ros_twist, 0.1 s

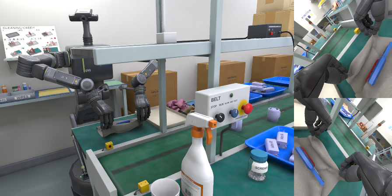R 557 -97 59, -1 0 -100, 92 39 -1, 0, tips 15 41 125, 21 55 126, 4 53 126, -13 48 122, -28 50 109. L 562 87 49, 1 0 -100, -92 39 -1, 0, tips 15 -38 125, 23 -50 126, 4 -49 124, -12 -47 122, -28 -49 109. Base. Camera 1483 -398 461, -83 48 -27, 51 86 -5

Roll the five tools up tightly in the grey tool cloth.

right_twist: {linear: {x: 0.000, y: 0.000, z: 0.000}, angular: {x: 0.00, y: 0.00, z: 0.00}}
right_gripper: {position: 0.000}
right_thumb: {thumb_x: 0.000, thumb_y: 0.000, thumb_z: 0.000}
right_index: {index_x: 0.000, index_y: 0.000, index_z: 0.000}
right_middle: {middle_x: 0.000, middle_y: 0.000, middle_z: 0.000}
right_ring: {ring_x: 0.000, ring_y: 0.000, ring_z: 0.000}
right_little: {little_x: 0.000, little_y: 0.000, little_z: 0.000}
left_twist: {linear: {x: -0.025, y: -0.003, z: 0.010}, angular: {x: 0.00, y: 0.00, z: 0.00}}
left_gripper: {position: 0.000}
left_thumb: {thumb_x: 0.000, thumb_y: 0.000, thumb_z: 0.000}
left_index: {index_x: 0.000, index_y: 0.000, index_z: 0.000}
left_middle: {middle_x: 0.000, middle_y: 0.000, middle_z: 0.000}
left_ring: {ring_x: 0.000, ring_y: 0.000, ring_z: 0.000}
left_little: {little_x: 0.000, little_y: 0.000, little_z: 0.000}
cmd_vel: {linear: {x: 0.000, y: 0.000}, angular: {z: 0.00}}
